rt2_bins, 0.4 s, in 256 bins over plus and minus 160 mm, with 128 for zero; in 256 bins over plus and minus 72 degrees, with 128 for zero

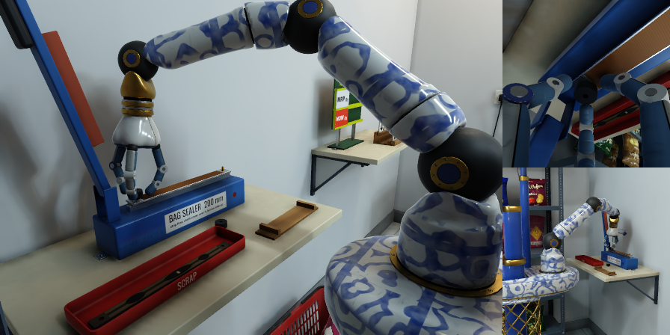R 583 222 961, 0 15 -99, -96 -27 -4, 37, tips 0 -27 147, 23 13 146, -23 13 147. Base. Camera -2 558 1194, 61 -74 -29, -77 -64 -1

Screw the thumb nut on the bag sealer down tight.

0 128 128 128 128 128 126 215 128 134 128 122 125 128 132 126 128 128 128 128
